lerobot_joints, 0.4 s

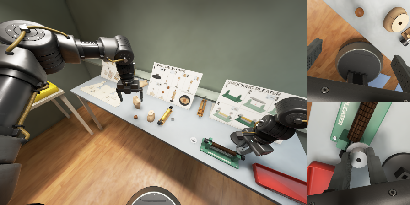R joints 109 73 -125 127 -74 -5 -136, 354 -450 859, 0 0 -100, 99 13 0, 24. L joints 112 13 -113 82 -75 23 158, 584 141 990, 0 0 -100, 0 -100 0, 110. Torso joints 699. Base. Camera 132 1 1399, 72 1 -69, 2 -100 0
{"right_j1.pos": 109.4, "right_j2.pos": 73.0, "right_j3.pos": -125.0, "right_j4.pos": 127.4, "right_j5.pos": -73.5, "right_j6.pos": -5.2, "right_j7.pos": -135.6, "right_grip.pos": 22, "left_j1.pos": 111.8, "left_j2.pos": 13.0, "left_j3.pos": -113.3, "left_j4.pos": 82.2, "left_j5.pos": -74.9, "left_j6.pos": 23.4, "left_j7.pos": 157.9, "left_grip.pos": 100, "t1.pos": 699.2, "forward.pos": 0.0, "left.pos": 0.0, "turn_left.pos": 0.0}

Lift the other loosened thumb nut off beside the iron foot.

{"right_j1.pos": 109.3, "right_j2.pos": 72.9, "right_j3.pos": -124.8, "right_j4.pos": 127.6, "right_j5.pos": -73.6, "right_j6.pos": -5.1, "right_j7.pos": -138.1, "right_grip.pos": 0, "left_j1.pos": 111.8, "left_j2.pos": 13.1, "left_j3.pos": -113.3, "left_j4.pos": 82.3, "left_j5.pos": -74.9, "left_j6.pos": 23.4, "left_j7.pos": 157.9, "left_grip.pos": 100, "t1.pos": 699.1, "forward.pos": 0.1, "left.pos": 0.0, "turn_left.pos": 0.0}
